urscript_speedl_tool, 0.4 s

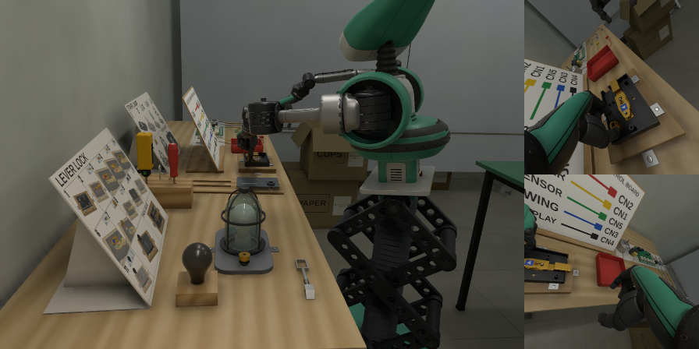R 100 332 1776, -1 100 1, -90 -1 43, 34, tips 15 13 125, 15 80 126, 6 44 74, -10 40 66, -21 39 59. L -32 435 1574, -2 100 2, 15 2 -99, 4, tips 14 -34 124, 15 -61 125, 6 -45 62, -10 -43 56, -22 -41 51. Base. Camera 488, 1 31 95, 100 -4 0

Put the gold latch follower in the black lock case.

speedl(in_tool([0.000, 0.000, 0.000, 0.00, 0.00, 0.00]), a=5) # right
rq_move(164) # right
set_thumb([0.000, 0.000, 0.000]) # right
set_index([0.000, 0.000, 0.000]) # right
set_middle([0.000, 0.000, 0.000]) # right
set_ring([0.000, 0.000, 0.000]) # right
set_little([0.000, 0.000, 0.000]) # right
speedl(in_tool([0.000, -0.001, 0.003, 0.01, 0.01, -0.03]), a=5) # left
rq_move(255) # left
set_thumb([0.000, 0.000, 0.000]) # left
set_index([0.000, 0.000, 0.000]) # left
set_middle([0.000, 0.000, 0.000]) # left
set_ring([0.000, 0.000, 0.000]) # left
set_little([0.000, 0.000, 0.000]) # left
set_base([0.000, 0.000, 0.000])
